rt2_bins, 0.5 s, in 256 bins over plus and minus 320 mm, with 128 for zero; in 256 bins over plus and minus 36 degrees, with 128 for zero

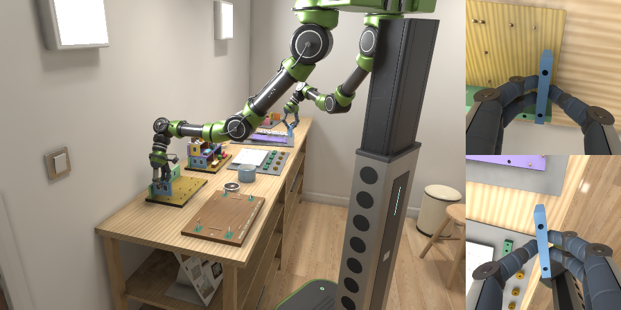R 654 -400 993, 0 0 -100, -60 -80 1, 6, tips 0 -12 145, 12 11 146, -12 11 146. L 572 528 932, 3 -5 -100, -50 86 -6, 6, tips 0 11 144, 12 -12 146, -12 -12 146. Base. Camera -575 1118 1537, 71 -61 -35, -65 -76 0

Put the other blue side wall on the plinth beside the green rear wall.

0 128 128 128 128 128 128 255 128 128 128 128 128 128 128 128 128 128 128 127 128 128 128 255 128 128 128 128 128 128 128 128 128 128 128 128
